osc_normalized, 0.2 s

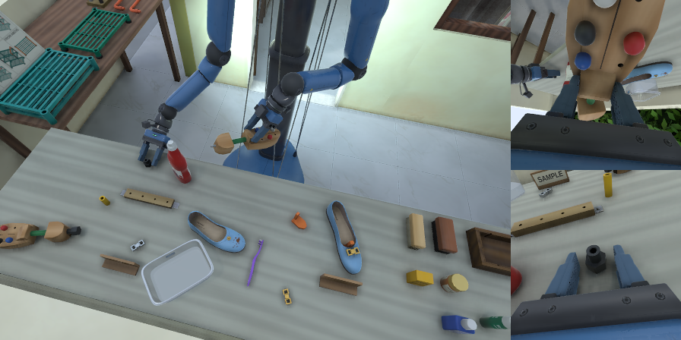R 514 -398 20, 91 -1 -42, -2 -100 0, 52. L 361 -1 207, 49 -42 -76, 69 72 4, 48. Base. Camera 941 181 980, -49 -13 -86, -34 94 5

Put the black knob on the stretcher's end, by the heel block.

[0.003, 0.000, -0.003, 0.000, 0.000, 0.000, 0.74, 0.000, 0.000, 0.000, 0.000, 0.000, 0.000, 0.19, 0.000, 0.000, 0.000]
